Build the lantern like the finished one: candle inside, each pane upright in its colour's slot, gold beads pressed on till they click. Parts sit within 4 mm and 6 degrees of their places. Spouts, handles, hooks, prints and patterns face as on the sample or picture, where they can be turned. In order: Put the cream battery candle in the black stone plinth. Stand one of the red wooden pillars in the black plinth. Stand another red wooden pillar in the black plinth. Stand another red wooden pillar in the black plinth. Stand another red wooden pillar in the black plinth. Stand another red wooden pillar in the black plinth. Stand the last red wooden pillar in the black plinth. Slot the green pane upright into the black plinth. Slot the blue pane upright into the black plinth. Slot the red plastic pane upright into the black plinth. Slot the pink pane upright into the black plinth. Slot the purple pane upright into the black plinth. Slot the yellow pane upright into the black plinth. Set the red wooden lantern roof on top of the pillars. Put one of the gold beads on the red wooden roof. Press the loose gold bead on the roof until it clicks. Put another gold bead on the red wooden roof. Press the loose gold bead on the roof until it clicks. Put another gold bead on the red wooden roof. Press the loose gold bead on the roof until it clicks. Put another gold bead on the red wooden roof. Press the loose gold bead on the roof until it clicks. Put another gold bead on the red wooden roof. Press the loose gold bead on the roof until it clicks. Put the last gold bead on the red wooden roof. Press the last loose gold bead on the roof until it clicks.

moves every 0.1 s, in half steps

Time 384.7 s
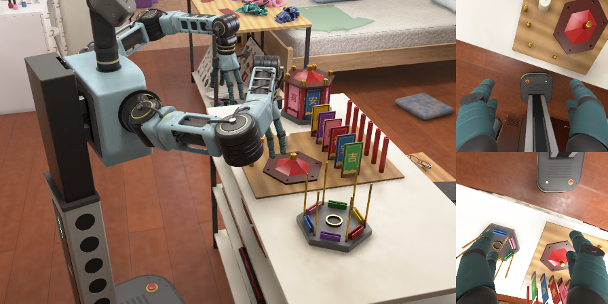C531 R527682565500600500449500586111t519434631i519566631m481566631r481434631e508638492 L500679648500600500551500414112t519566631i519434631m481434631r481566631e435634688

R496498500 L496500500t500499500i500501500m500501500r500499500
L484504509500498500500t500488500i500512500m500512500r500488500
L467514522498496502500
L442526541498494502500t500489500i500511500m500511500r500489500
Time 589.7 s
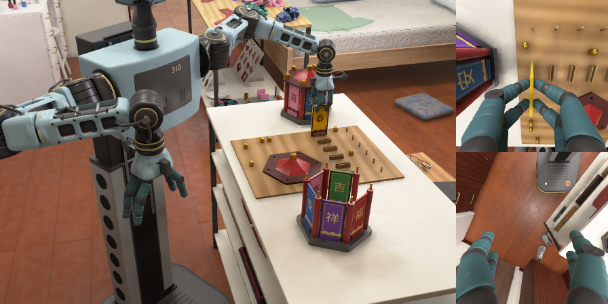C531 R463667475500600500567500574111t519434631i519566631m481566631r481434631e387623472 L588713683500600500522500402001t519508631i519491631m481490631r481507631e515633687

Lt500485492i500523487m500522487r500478487
hold
Lm500521489
L498494500
L498472500
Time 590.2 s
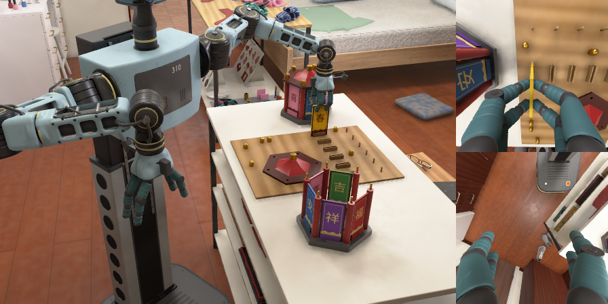C531 R463667475500600500567500574111t519434631i519566631m481566631r481434631e387623472 L588713683500600500522500402000t519507630i519492631m481491630r481507631e515633687

L498446496500498500500
L499424470500486500500e486492505
L501418438500474500500e492496502
L503432400500462500500
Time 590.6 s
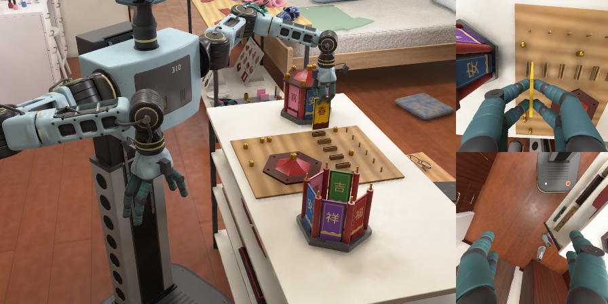C531 R463667475500600500567500574111t519434631i519566631m481566631r481434631e387623472 L588702678500600500530500404000t519507630i519492631m481491631r481507631e514632687

L506452372500456500500
L507474356500454500500
L507486350500452500500
L507494348498452500500
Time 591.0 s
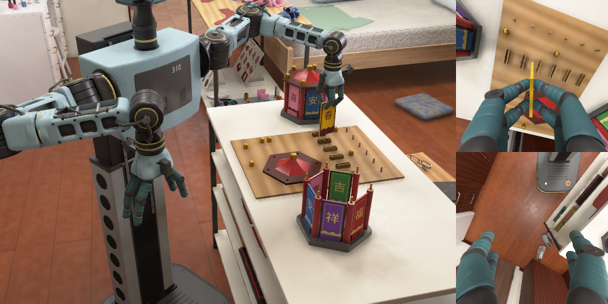C531 R463667475500600500567500574111t519434631i519566631m481566631r481434631e387622472 L590698655500600501552501415000t519507630i519492631m481491631r481507631e519632685

L507494348498452500500
L507492348498452500500
L505486348498452500500
L505480348498450500500
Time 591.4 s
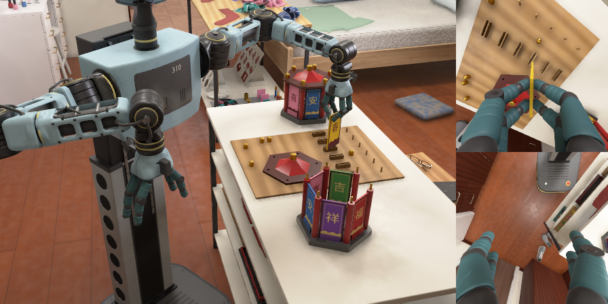C531 R463667475500600500567500574111t519434631i519566631m481566631r481434631e387623472 L592696631500600501573501431000t519507630i519492631m481491631r481507631e530633679

L507472350498450500500
L505462352500452500500
L507454354500452500500
L505444358500452500500
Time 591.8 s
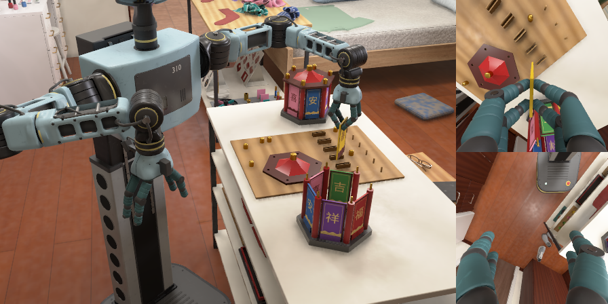C531 R463667475500600500567500574111t519434631i519566631m481566631r481434631e387623472 L593692610499600501587501450000t519507630i519492631m481491631r481507631e543635668

L505436360498452498500
Re500500500 L506426366498452498500e559492399
L506418372498452498500
L504408378500450500500
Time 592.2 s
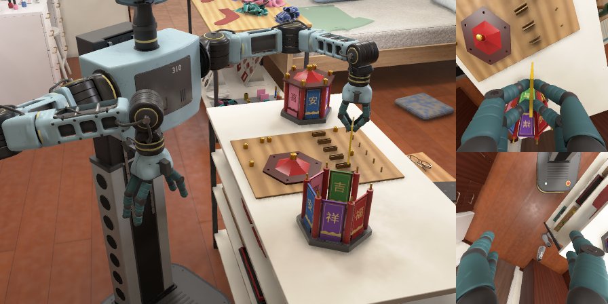C531 R463667475500600500567500574111t519434631i519566631m481566631r481434631e387623472 L595679586500600500597500478000t519507630i519492631m481491631r481507631e553635652

L504400382500452500500
L503396386500452500500
L503394386500452498500
L503400384500452498500
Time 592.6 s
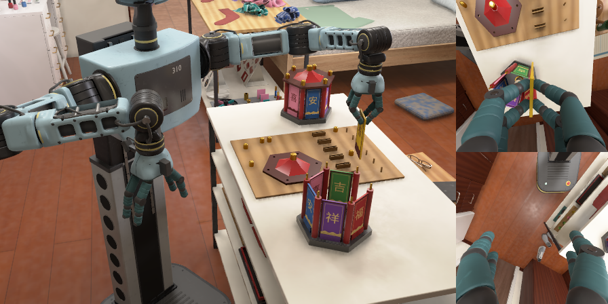C531 R463667475500600500567500574111t519434631i519566631m481566631r481434631e387623472 L596663567499600500600501504000t519507630i519492631m481491631r481507631e558630633

L505416384500456498500
L503472398498468498500
L502532422
L500576454
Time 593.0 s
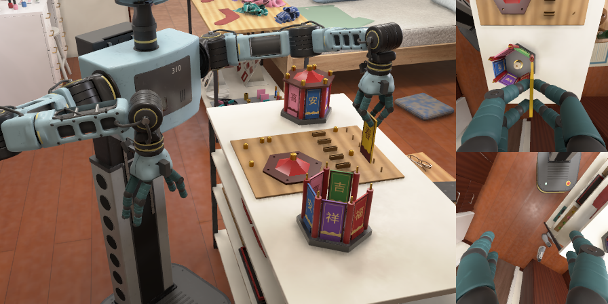C531 R463667475500600500567500574111t519434631i519566631m481566631r481434631e387623472 L597659551500600500598500521000t519507630i519492631m481491631r481507631e558626615

L501590480
L500576496
L500554502500500500500
L498532502
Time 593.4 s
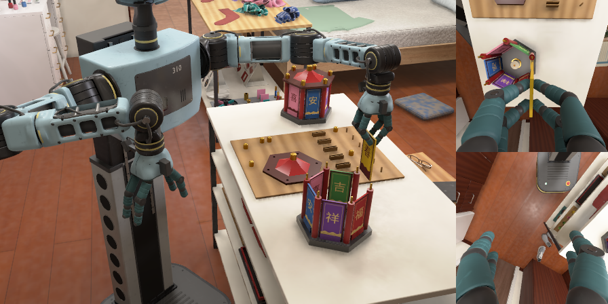C531 R463667475500600500567500574111t519434631i519566631m481566631r481434631e387623472 L597671550500600500598500522000t519507630i519492631m481491631r481507631e559631615

L498518502
hold
L498504502
Lt500487494
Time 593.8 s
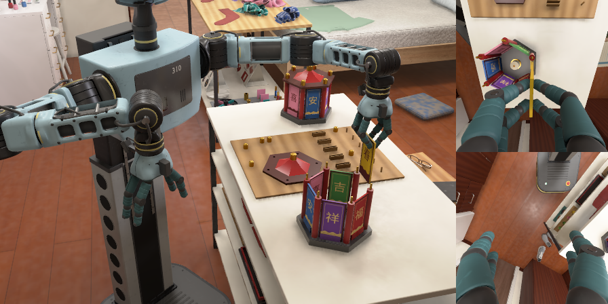C531 R463667475500600500567500574111t519434631i519566631m481566631r481434631e387623472 L597673550500600500598500522000t519507630i519492631m481491631r481507631e559632615

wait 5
L498498504
hold
hold
hold
L498500502
L498502502498498502500
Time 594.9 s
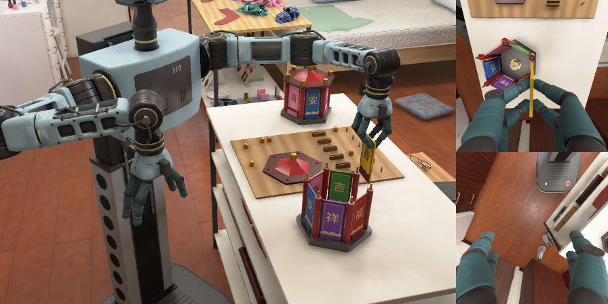C531 R463667475500600500567500574111t519434631i519566631m481566631r481434631e387623472 L597673550500600500598500522000t519507630i519492631m481491631r481507631e559632615

L498506502
L498508504498498502500
L498510504
L498510502
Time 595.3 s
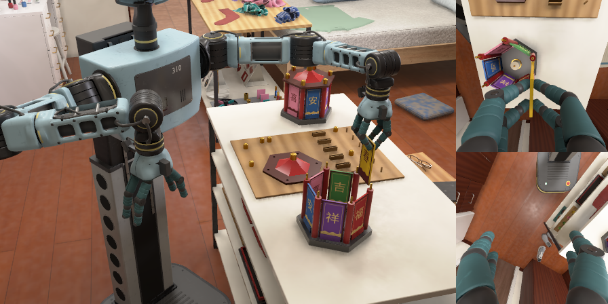C531 R463667475500600500567500574111t519434631i519566631m481566631r481434631e387623472 L597674550499600499597502523000t519507630i519492631m481491631r481507631e559632616

L498510502
L498510502
L498510502
L498508502
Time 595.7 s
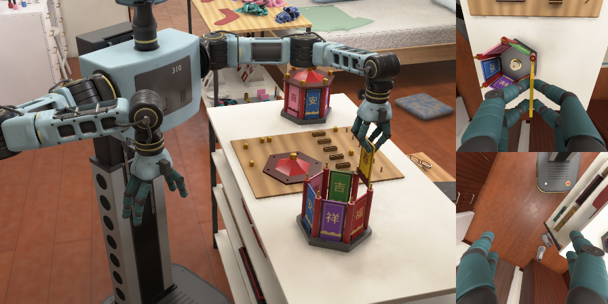C531 R463667475500600500567500574111t519434631i519566631m481566631r481434631e387623472 L597676550499600499597502523000t519507630i519492631m481491631r481507631e559633616

hold
hold
hold
hold
L498520502
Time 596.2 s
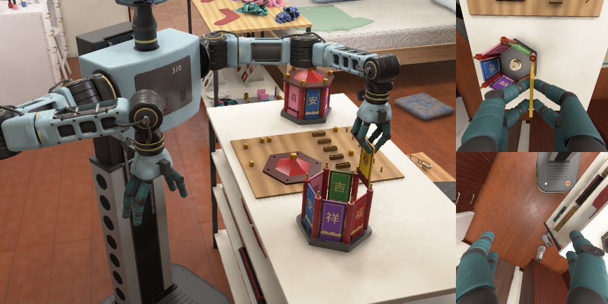C531 R463667475500600500567500574111t519434631i519566631m481566631r481434631e387623472 L597677550499600499597502523000t519507630i519492631m481491631r481507631e559633616

L498544502
L498574502
L500594502
L498602502
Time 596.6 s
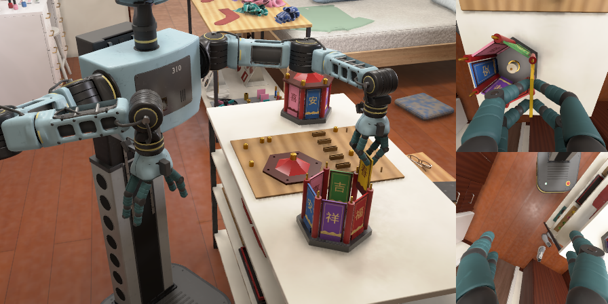C531 R463667475500600500567500574111t519434631i519566631m481566631r481434631e387623472 L597688550498600499597502523000t519507630i519492631m481491631r481507631e559637617

L498598502
L498580502
L498560502
L498538502
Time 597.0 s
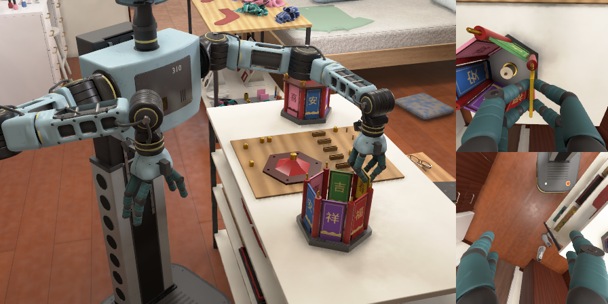C531 R463667475500600500567500574111t519434631i519566631m481566631r481434631e387623472 L597701550498600499597502523000t519507630i519492631m481491631r481507631e559643616

L498522502
L498510502
hold
hold
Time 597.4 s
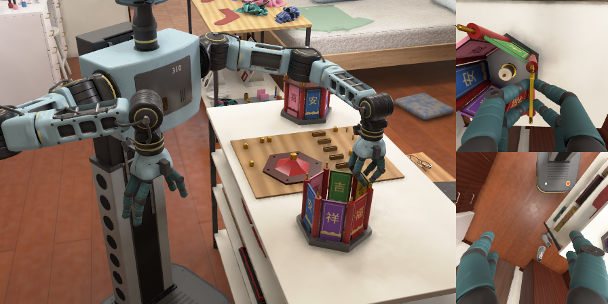C531 R463667475500600500567500574111t519434631i519566631m481566631r481434631e387623472 L597703550499600499597502523000t519507630i519492631m481491631r481507631e559644616

hold
L498500502i500523487
L498502502
L498506502
L498510502
L498512502
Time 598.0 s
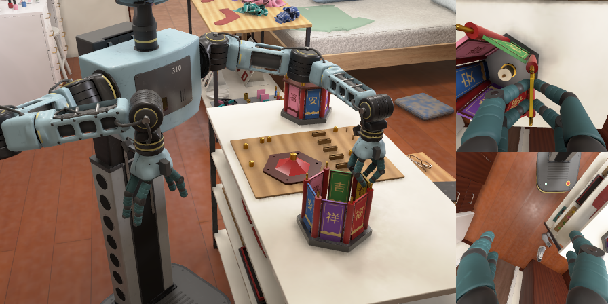C531 R463667475500600500567500574111t519434631i519566631m481566631r481434631e387623472 L597704550499600499597502523000t519507630i519492631m481491631r481507631e559644616

L498514502
L498514502
L498514502
L498514502
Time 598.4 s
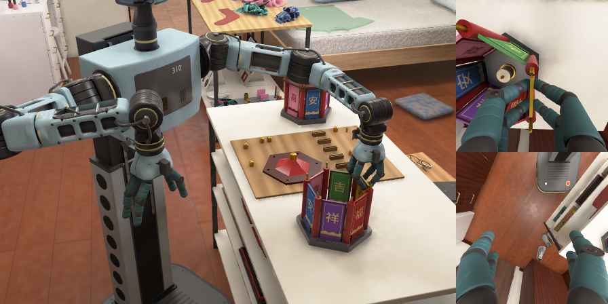C531 R463667475500600500567500574111t519434631i519566631m481566631r481434631e387623472 L597707550498600499597502523000t519507630i519492631m481491631r481507631e558645616

L498514502
L498514502
L498512502
L498508502
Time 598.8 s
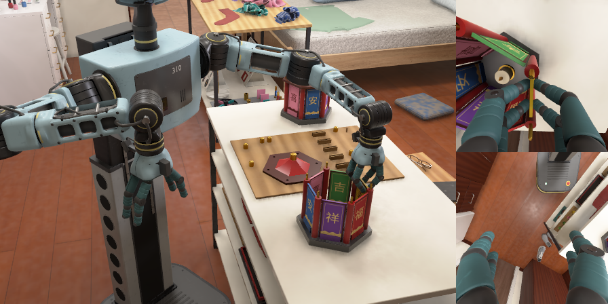C531 R463667475500600500567500574111t519434631i519566631m481566631r481434631e387623472 L597709550499600499597502523000t519507630i519492631m481491631r481507631e558646616

hold
L498498502
hold
hold
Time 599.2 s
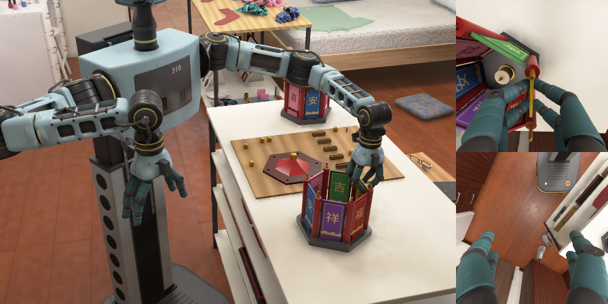C531 R463667475500600500567500574111t519434631i519566631m481566631r481434631e387623472 L597709550499600499597502523000t519507630i519492631m481491631r481507631e558646616

hold
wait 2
Lt500491496i500516491m500515493r500485492
Lt500497499i500505498m500504498r500496498
Lt500501500i500499500m500499500r500501500
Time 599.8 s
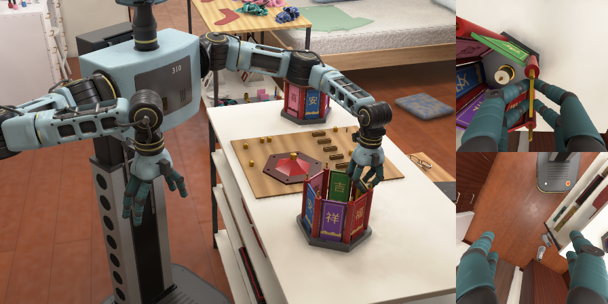C531 R463667475500600500567500574111t519434631i519566631m481566631r481434631e387623472 L597709550499600499597502523000t519508630i519491631m481491631r481507631e558646616

Lt500504500i500497500m500497500r500503500
Lt500505500i500496500m500496500r500504500
hold
Li500497500r500504500
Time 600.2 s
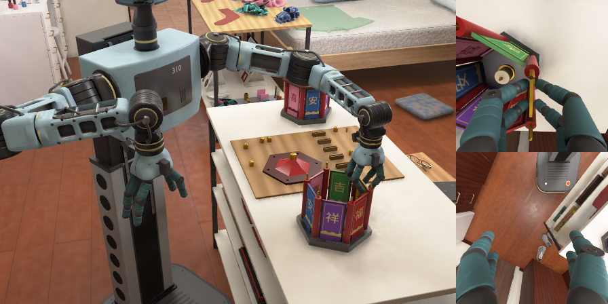C531 R463667475500600500567500574111t519434631i519566631m481566631r481434631e387623472 L597709550499600499597502523008t519512631i519488631m481487631r481511631e558646616

Lt500502500
Lr500503500
Li500499500m500499500
L498494502
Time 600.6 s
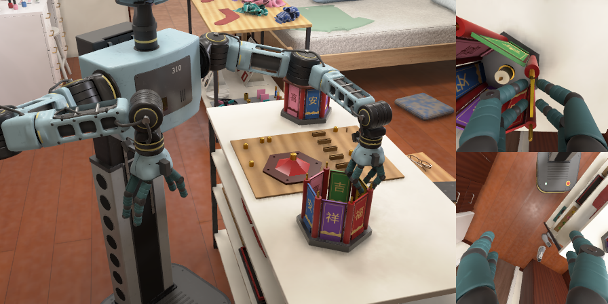C531 R463667475500600500567500574111t519434631i519566631m481566631r481434631e387623472 L597709550499600499597502523012t519514631i519486631m481486631r481514631e558646616

L498478502
L498460502
L500450502
L498450502
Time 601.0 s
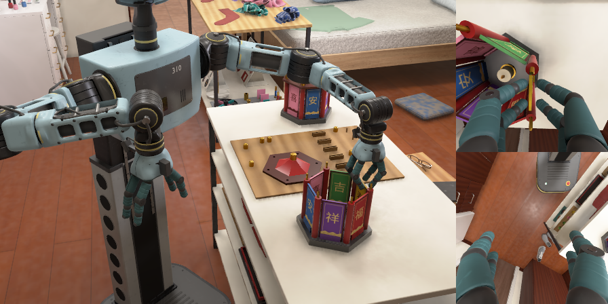C531 R463667475500600500567500574111t519434631i519566631m481566631r481434631e387623472 L597705550499600499597502523012t519514631i519486631m481485631r481514631e558644617

L498464502
L498480502
hold
hold
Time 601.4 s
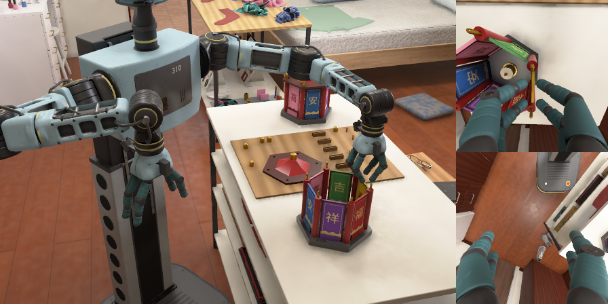C531 R463667475500600500567500574111t519434631i519566631m481566631r481434631e387623472 L597700550499600499597502523012t519514631i519486631m481485631r481514631e559643617

hold
L498494502t500502500i500498500m500499500r500502500
L494476510t500509500i500491500m500491500r500509500
L487458523500502500500
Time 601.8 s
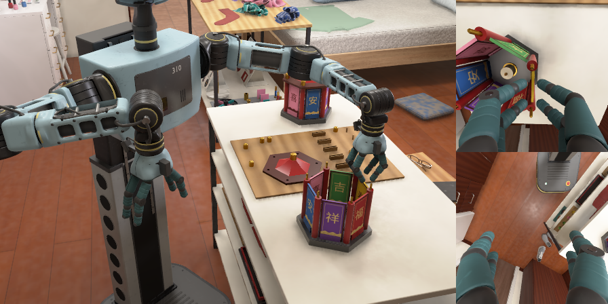C531 R463667475500600500567500574111t519434631i519566631m481566631r481434631e387623472 L597699550499600499597502523017t519516631i519484631m481484631r481516631e559642617

L470448551500504500500
L454448582500506500500
L439462609500506500500
L432478623500506500500
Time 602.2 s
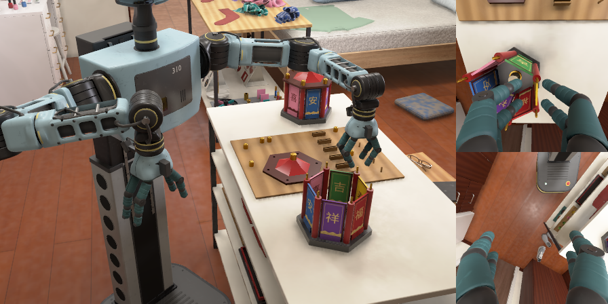C531 R463667475500600500567500574111t519434631i519566631m481566631r481434631e387623472 L591692560499600499598501520030t519523631i519477631m481477631r481523631e559640631

L428498630502506500500
L426512630502508502500
L426528628502508502500
L428538626502508502500
